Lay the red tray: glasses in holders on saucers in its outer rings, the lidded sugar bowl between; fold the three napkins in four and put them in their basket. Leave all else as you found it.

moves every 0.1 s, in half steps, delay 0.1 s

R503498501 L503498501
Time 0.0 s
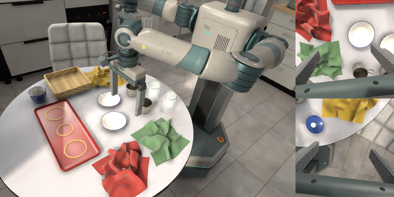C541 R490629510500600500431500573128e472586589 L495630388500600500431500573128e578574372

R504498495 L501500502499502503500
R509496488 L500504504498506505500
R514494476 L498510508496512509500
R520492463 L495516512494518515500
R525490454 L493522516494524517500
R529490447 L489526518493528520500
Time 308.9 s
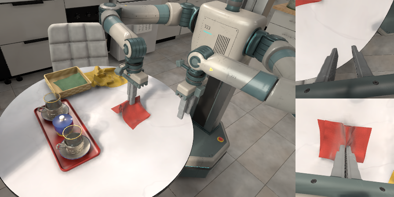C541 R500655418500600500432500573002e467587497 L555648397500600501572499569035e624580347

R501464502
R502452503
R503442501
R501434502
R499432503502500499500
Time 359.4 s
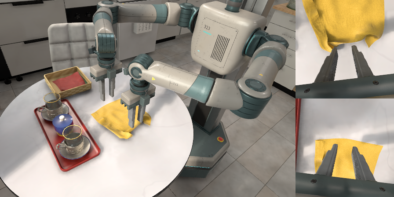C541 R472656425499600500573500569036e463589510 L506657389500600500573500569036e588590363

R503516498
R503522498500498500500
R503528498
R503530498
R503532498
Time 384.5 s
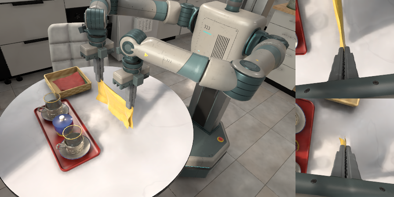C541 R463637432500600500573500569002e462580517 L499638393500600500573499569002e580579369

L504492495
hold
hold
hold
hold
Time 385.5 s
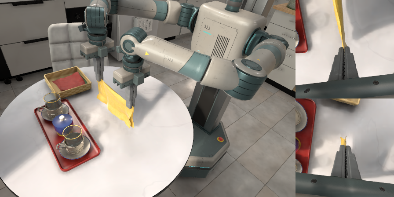C541 R464636431500600500573500569002e462579515 L500637393501600500573499569002e581578369

hold
hold
hold
hold
R503504501 L503504501499500503500
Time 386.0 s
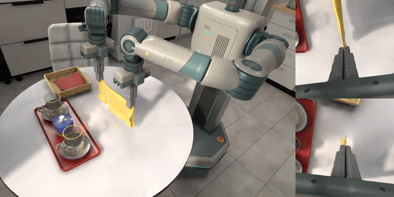C541 R464636431500600500573500569002e462579515 L500637392501600500573499569002e581578369

R503512501499500503500 L503512501498500504500
R504522502498500504500 L504522502497500506500
R504530502496500505500 L505530504495500507500
R506534506492500507500 L509534508493500508500
R512536509493500508500 L514532513492500509500
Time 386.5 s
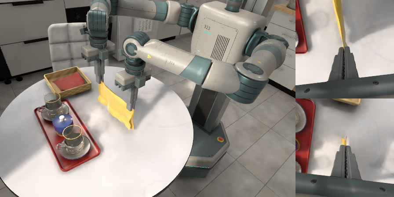C541 R464640431498600498573503569002e462581516 L500641393497600498572504569002e582580368

R519532517492500509500 L520528519492500509500
R526526522490500510500 L527524524492500509500
R530524524490500510500 L528524525490500510500
R531524526490500510500 L529524527491500512500
R530528524490500510500 L527528524491500512500
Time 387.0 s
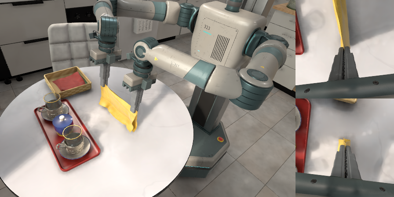C541 R468647435491599492572512568002e460584524 L504647397490599491572514568002e586583364

R527530524490500510500 L526530522492500509500
R526532522490500510500 L525532520492502509500
R524532523490500510500 L525532520492502509500
R526532522490500510500 L526532522490500510500
R526530522490500510500 L526532522490500510500
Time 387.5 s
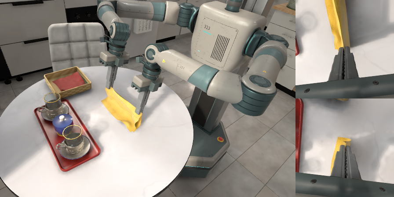C541 R473654440483597484571523567002e459588531 L509654402483597484571524566002e589587362

R527530524490500510500 L527528524491500512500e503512498
R530528524490500510500e499516523 L527526524491500512500e504506495
R530526524491500512500 L530524524491500512500e500512500
R530522524491500512500 L531524526490500510500
R531524526489500513500 L531526526490500510500
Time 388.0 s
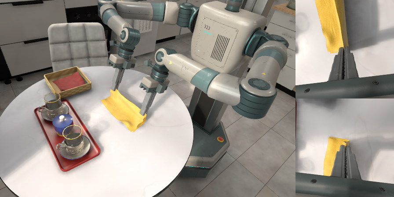C541 R478660445475594477568534564002e459592537 L514660407474594477568535564002e590589361

R529524527488500511500 L528524525488500511500
R528522525490500510500 L527522524490500510500
R526520522492500509500 L524520523490500510500
R523516517493500508500 L522516518493500508500
R519512512495500507500 L517512513495500507500
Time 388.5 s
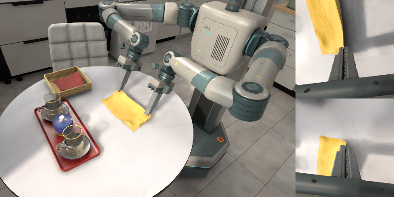C541 R484665450468590470565544562002e459597541 L520665412467589469565545561002e589593362

L511506507
L507502505
hold
R503498501
hold
R503498501
R503498501498500501516 L503498501500500500516
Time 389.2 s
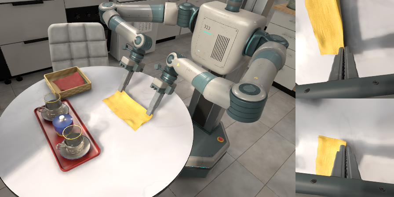C541 R485666451466588468564547561002e460600541 L521666413465588468564547561002e588595363

hold
hold
hold
L502498499
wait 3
R505498504502500499500 L506498503
R509498508504498495500 L509500508502500496500
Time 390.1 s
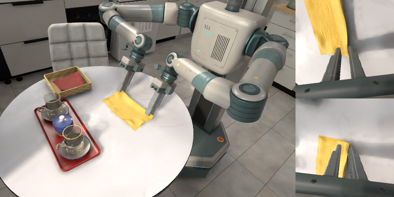C541 R485666451466588468564547560018e460600542 L521666413465588468564547561018e588595363

R517498513506498494500 L517500513505500493500
R522500518509500492500 L520500519507500492500
R526500522510500490500 L526498522508500491500
R530498524512500489500 L528496525510500490500
R530494524511500487500 L531494526511500487500
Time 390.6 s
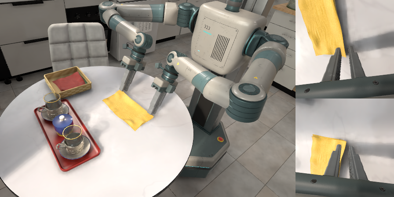C541 R489667455471592472566540563018e460599542 L525667416470591472566541562018e588595363

R527490524511500487500e499478498 L527492524513500486500
R521482516513500486500e499474494 L522484518513500486500
R513476511514500488500 L513476511511500487500
R507468505512500489500 L508468507512500489500
R506466503512500489500 L506468503512500489500
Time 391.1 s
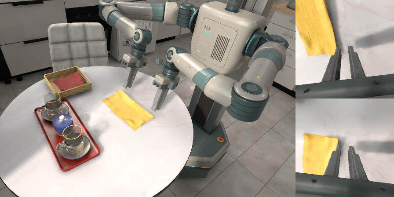C541 R493664458479596481569528566018e459595541 L529664420479596480570529565018e588594363

R505466502510500490500 L505468502512500489500
R505468502510500490500 L505470502510500490500
R503474501507500492500 L503474501507500492500
R503478501506500494500 L503478501506500494500
hold
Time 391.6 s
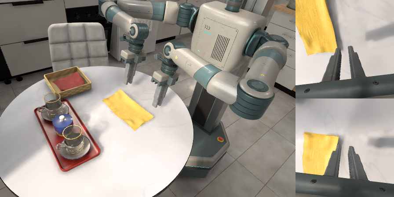C541 R493658459486598487571519568018e459590540 L529658421486598487572519567018e589590362

hold
hold
hold
R502496496502494499500 L508494498501500497503
R505494493503486498500 L517488493502500496509
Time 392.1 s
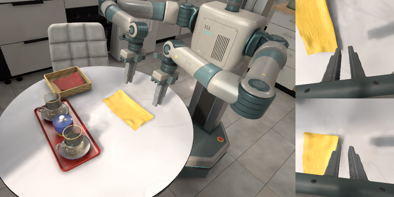C541 R493657459487599489571517568018e459589540 L529657421487598488572517567019e590590362

R507492487505478497500 L526480485504500495500
R508490482507470496500 L537474479506500494507
R509488479507462496500 L543468474507500492500
R510486476509458495500 L548464471508498491508
R509486474509456495500 L549464470510498490500
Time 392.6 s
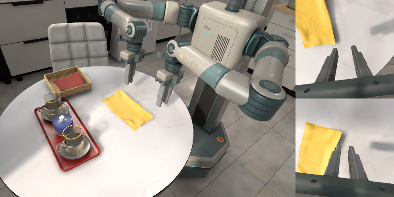C541 R494655456492599491557512581018e459589537 L535652417492599492572512568042e595588359

R509486474510454494500 L551462469510500490508e552478475
R510486476510454494500e501490465 L551464469508500491500
R510486476510454494500e503488461 L552464470507500492510
R509486474509454495500e504488459 L552464470505500493500
R509492474507454496507 L554466469503500494511
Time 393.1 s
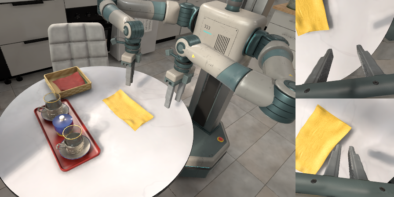C541 R496653451498600497527504596018e460587530 L546645411498600498572503569060e606583353

R507492471505454497500 L551464469502500496500
R507500468503454498509 L554466469502500499511
R508504466502452499500 L554466469
R510506465500452500507 L554466469500500500511
R510506465500452500500 L552468470
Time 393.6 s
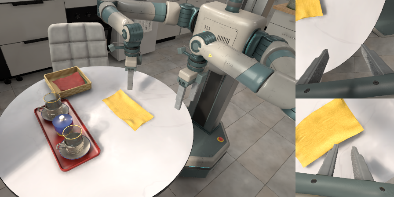C541 R497653444501600500493500600040e461586522 L557638404499600500573500569093e619580349

R507508464498454501507 L552468470499500498511
R507508464498454501500 L553468472
R507508464498452501507 L554468469499500498511
R509508463500452500500 L554468469
R507508464500454500505 L552468470500500500508
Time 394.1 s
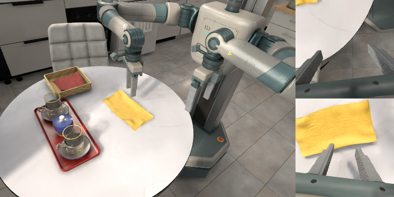C541 R499654436501600500460500592054e462588514 L568632398500600500573500569115e632577346

R508508466500456500500e511498462 L549468472
R507506471498460501503e509500467 L546472476500500500505e554492497
R505504476498466501500 L538476481e545490498
R505502484498474501500 L529480486
R504502491
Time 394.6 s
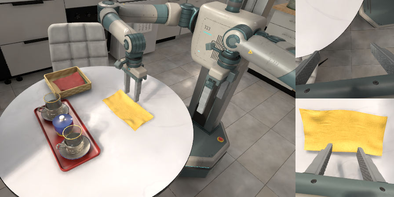C541 R500656429501600500435500576062e464588507 L577626392500600500573500569128e645575345

L508494498
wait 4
R499498503
L499498503
R498498504 L498498504
hold
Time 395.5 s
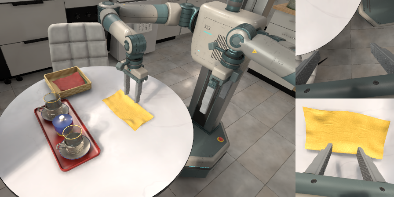C541 R500656428500600500431501573062e464589506 L579625392500600500573500569128e647574345

hold
hold
hold
R503504501
R503510501
R503518501
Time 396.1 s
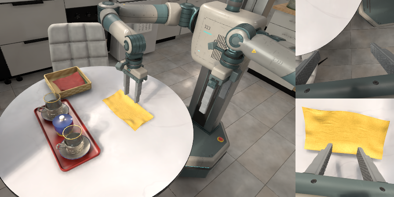C541 R500657429500600500431501573062e464589506 L578625392500600500573500569128e647574345

R500522500
R500528500501500502500
R503532501
R504534502
R505532504
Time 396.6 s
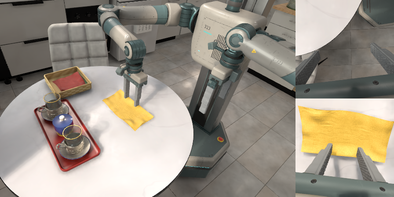C541 R500663428500600500431500573062e464592505 L578625392500600500573500569128e647574345

R509528508
R514524513
R517518518
R520514519
R517510518
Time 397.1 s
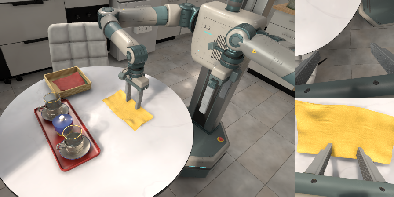C541 R503668430500600500431500573062e464595506 L578625392500600500573500569128e647574345

R514506513
R508502509
R505500504
hold
hold
R501500502
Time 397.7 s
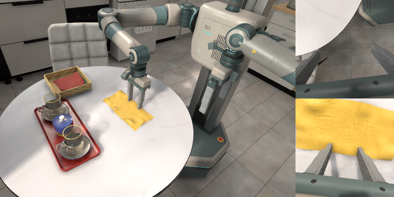C541 R505669432500600500431500573062e464596507 L578625392500600500573500569128e647574345

R501502502
R501504502
R501506502
R501508502500498500490
R501508502500498500490
R499510503500500500497
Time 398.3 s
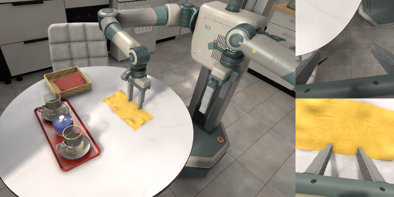C541 R505670432500600500431500573052e464597507 L578625392500600500573500569128e647574345

R499508503
R500506504502500499490
R500506504502500499490
R500506504502500499497
L501498502
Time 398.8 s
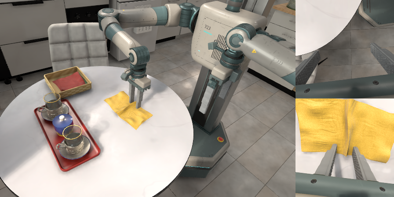C541 R505670432500600500431500572039e464597507 L578625392500600500573500569128e647574345

R502506503500500500490
R501506502500500500490
R501506502500500500497
hold
R502506503500500500490
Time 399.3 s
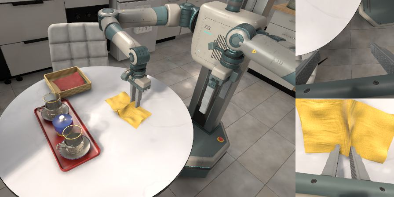C541 R505670432500600500431500572024e464597507 L578625392500600500573500569128e647574345

R500506504500500500490
R500506504500500500497
hold
hold
hold
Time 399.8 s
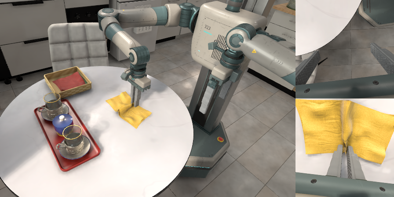C541 R505670432500600500431500573012e464597507 L578625392500600500573500569128e647574345

R502506503502500499494
R502506503502500499494
hold
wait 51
R501500502500500500505
R501502502500500500517
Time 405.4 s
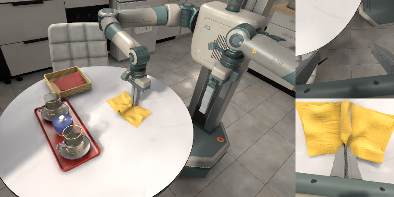C541 R505670432500600500431500573004e464597507 L578625392500600500573500569128e647574345

R501500502
R500496504500500500506
hold
R501494502
R501494502
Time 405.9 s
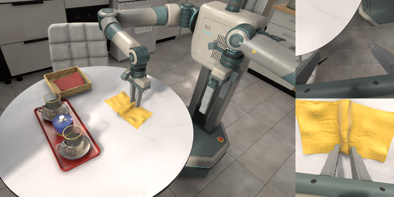C541 R505670432500600500431500573027e464597507 L578625392500600500573500569128e647574345

hold
hold
hold
R497498499
R494498494
R490496490
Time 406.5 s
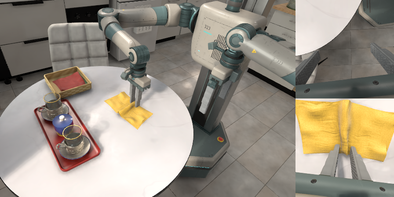C541 R504669432500600500431500573027e464597507 L578625392500600500573500569128e647574345

R486496487
R481496483
R478496482
R477496479
R478498481
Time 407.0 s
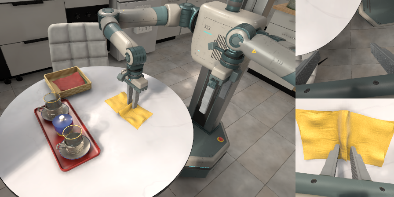C541 R501669429500600500431500573027e464596505 L578625392500600500573500569128e647574345

R478500481500500500500
R479500484
R483500487
R488498491
R494498494
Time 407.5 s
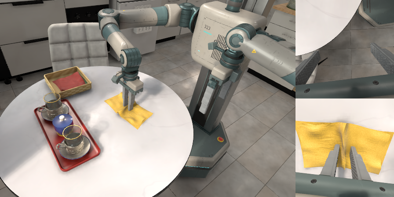C541 R496669425500600501431500573027e465596504 L578625392500600500573500569128e647574345

hold
hold
hold
R501498502500500500491
hold
hold
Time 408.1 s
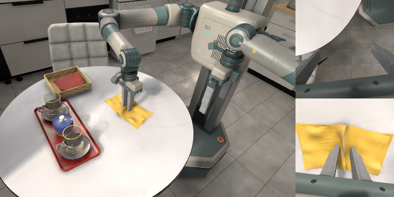C541 R496669424500600500431500573017e465596503 L578625392500600500573500569128e647574345

hold
R499500503500500500492
hold
hold
R501500502
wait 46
R501498502500500500495
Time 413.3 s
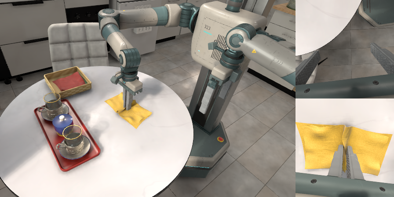C541 R496669424500600501431500573009e465596503 L578625392500600500573500569128e647574345

R501498502500500500495
hold
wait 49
R501494502
R501486502
R501476502
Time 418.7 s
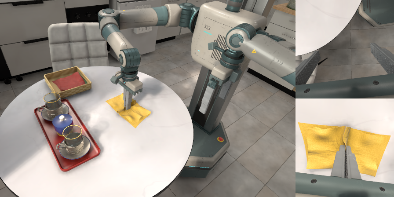C541 R496669424500600501431500573002e465596503 L578625392500600500573500569128e647574345

R499466503
R499458503
R499454503497500499500
R501456502
R501460502
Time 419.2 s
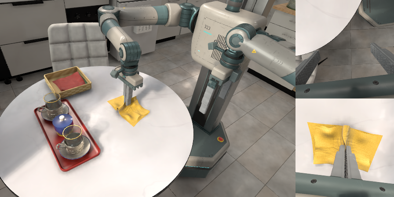C541 R496661424500600500431500573002e465593503 L578625392500600500573500569128e647574345

R501466502
R501472502
R501482502
hold
hold
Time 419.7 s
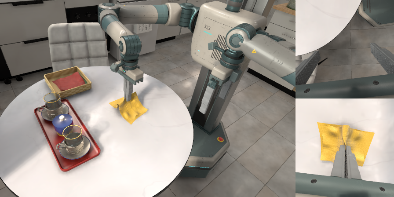C541 R496656424501600500431501573002e465589504 L578625392500600500573500569128e647574345

hold
R501488502
R501478502
R501462502
R501450502
R501438502501502502500
